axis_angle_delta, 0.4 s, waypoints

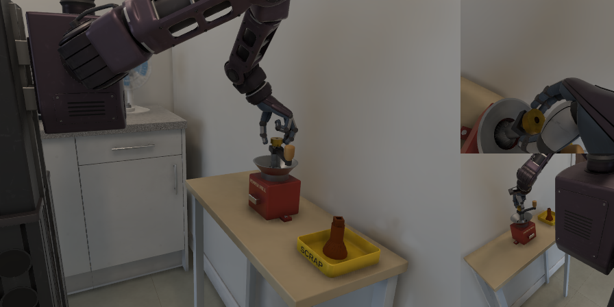R 476 -97 194, -1 0 -100, 97 -25 -1, 40, tips 13 12 104, 20 65 106, 5 65 106, -8 34 51, -18 33 47. Base. Camera 42 -771 386, 40 87 -28, 91 -41 1

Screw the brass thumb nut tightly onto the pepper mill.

position: 0.0 -0.2 -0.1; rotation: 0.01 0.00 1.00 49.7; gripper: 4.0; thumb: 0.0 0.0 0.0; index: 0.0 0.0 0.0; middle: 0.0 0.1 0.0; ring: 0.0 0.0 0.2; little: 0.1 0.0 0.2
base: 0.0 0.0 0.0
